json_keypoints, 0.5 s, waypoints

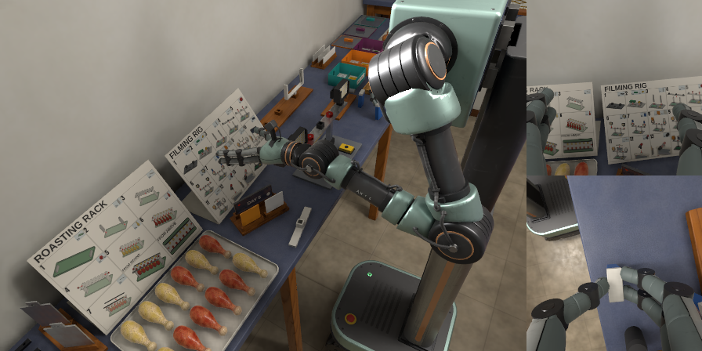R 298 -504 85, 6 25 -97, 98 -21 1, 9, tips 0 -12 143, 12 14 146, -12 14 146. L 452 237 384, 98 -7 -18, -10 -99 -11, 126, tips 0 75 145, 12 -74 147, -12 -74 147. Base. Camera -44 828 1000, 43 -58 -69, -85 -51 -11
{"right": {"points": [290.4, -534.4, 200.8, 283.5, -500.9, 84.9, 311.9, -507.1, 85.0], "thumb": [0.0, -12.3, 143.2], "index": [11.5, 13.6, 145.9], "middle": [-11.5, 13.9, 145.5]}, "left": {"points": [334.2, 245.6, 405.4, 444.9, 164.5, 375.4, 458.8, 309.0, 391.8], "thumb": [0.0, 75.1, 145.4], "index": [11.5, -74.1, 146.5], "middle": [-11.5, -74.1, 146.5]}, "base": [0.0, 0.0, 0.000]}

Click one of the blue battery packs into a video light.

{"right": {"points": [393.1, -481.8, 352.1, 391.4, -445.9, 237.2, 411.2, -448.9, 237.7], "thumb": [0.0, 21.7, 120.2], "index": [11.5, -17.1, 129.1], "middle": [-11.5, -15.9, 129.8]}, "left": {"points": [334.4, 245.7, 405.4, 445.1, 164.6, 375.3, 459.0, 309.1, 391.6]}, "base": [0.1, 0.0, 0.000]}
